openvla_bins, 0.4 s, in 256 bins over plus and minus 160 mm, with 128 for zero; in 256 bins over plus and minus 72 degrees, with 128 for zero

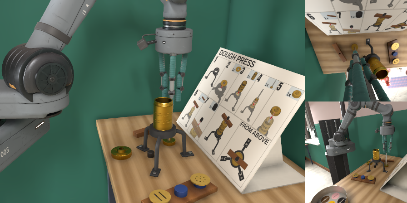R 55 -11 882, -2 94 34, 83 20 -52, 30. Base. Camera 438, 1 -94 -34

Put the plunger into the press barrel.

127 147 135 128 128 128 59 128 128 128
